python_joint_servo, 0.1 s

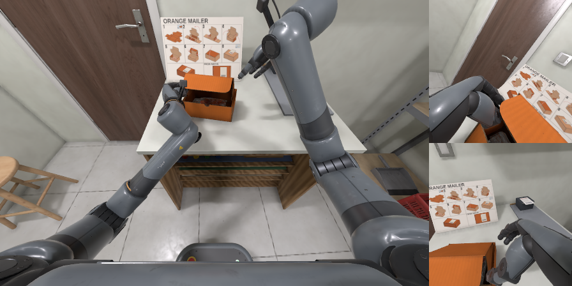R joints 50 28 -14 113 33 -105 86, 627 -109 1004, 20 57 -80, 86 -49 -13, 67, tips 17 5 124, 27 88 125, 6 88 125, -16 88 121. L joints 24 21 -31 111 -30 -68 132, 664 116 920, 85 -44 -29, -48 -88 -6, 0, tips 18 -40 122, 24 -57 125, 6 -55 125, -13 -54 120. Torso joints 475. Base. Head 0 50. Camera 127 0 1226, 64 0 -77, 0 -100 0
right.servo_j([0.873, 0.483, -0.244, 1.971, 0.576, -1.831, 1.496])
right.gripper.move(0.067)
right.move_thumb(0.017, 0.005, 0.124)
right.move_index(0.027, 0.088, 0.125)
right.move_middle(0.006, 0.088, 0.125)
right.move_ring(-0.016, 0.088, 0.121)
left.servo_j([0.412, 0.362, -0.540, 1.934, -0.524, -1.180, 2.303])
left.gripper.move(0.000)
left.move_thumb(0.018, -0.040, 0.122)
left.move_index(0.024, -0.057, 0.125)
left.move_middle(0.006, -0.055, 0.125)
left.move_ring(-0.013, -0.054, 0.120)
torso.move(0.475)
base.move(0.000, 0.000, 0.000)
head.move(-0.001, 0.872)

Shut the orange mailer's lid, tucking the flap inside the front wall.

right.servo_j([0.991, 0.499, -0.270, 1.848, 0.667, -1.861, 1.363])
right.move_index(0.027, 0.089, 0.125)
right.move_ring(-0.017, 0.089, 0.121)
left.servo_j([0.413, 0.362, -0.540, 1.930, -0.519, -1.179, 2.301])
left.move_thumb(0.019, -0.051, 0.118)
left.move_index(0.024, -0.049, 0.122)
left.move_middle(0.006, -0.050, 0.123)
head.move(-0.003, 0.873)
